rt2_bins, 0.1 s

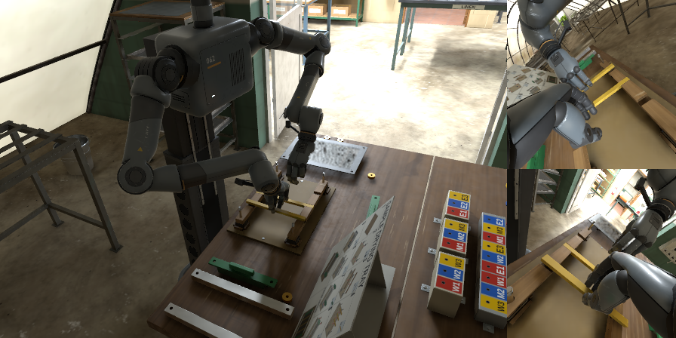R 342 -62 72, 1 -2 -100, -22 98 -2, 9, tips 17 32 123, 24 58 125, 6 57 124, -14 43 56. L 328 90 99, 0 0 -100, -20 98 0, 26, tips 17 -26 123, 25 -68 125, 6 -68 124, -13 -40 67. Base. Camera 920 -827 893, -54 62 -57, 78 62 -6

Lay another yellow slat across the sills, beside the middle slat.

0 128 128 126 128 128 128 255 128 128 128 128 128 128 128 128 128 128 128 128 128 128 128 128 128 128 187 128 128 128 128 128 128 128 128 128 128 128 128 128 128 128
